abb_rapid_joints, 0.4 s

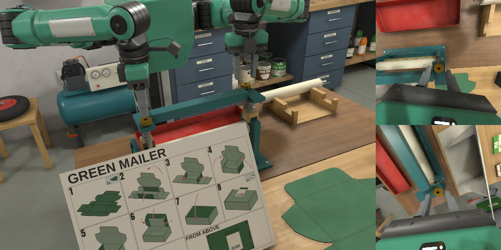R joints 109 31 -99 76 -75 94 149, 688 -197 1077, 1 0 -100, 97 -25 1, 38. L joints 98 30 -80 89 97 -104 -133, 620 126 1072, -1 0 -100, 25 97 -1, 38. Torso joints 581. Base. Camera 1369 -317 1420, -82 28 -51, 36 93 -8
T_ROB_R: MoveAbsJ [109.0,31.3,-99.2,76.3,-75.0,94.2,148.7], vmax, fine, tool0;
T_ROB_R: g_MoveTo 38.2;
T_ROB_L: MoveAbsJ [97.9,29.7,-80.1,89.2,97.0,-103.6,-133.4], vmax, fine, tool0;
T_ROB_L: g_MoveTo 37.7;
Set_torso [580.7];
Set_base [0.0,0.0,0.0];

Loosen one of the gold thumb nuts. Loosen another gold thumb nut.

T_ROB_R: MoveAbsJ [108.2,31.8,-99.5,77.4,-75.5,93.1,149.6], vmax, fine, tool0;
T_ROB_L: MoveAbsJ [97.1,30.0,-80.6,89.8,95.8,-102.9,-133.4], vmax, fine, tool0;
Set_base [0.0,0.2,0.0];
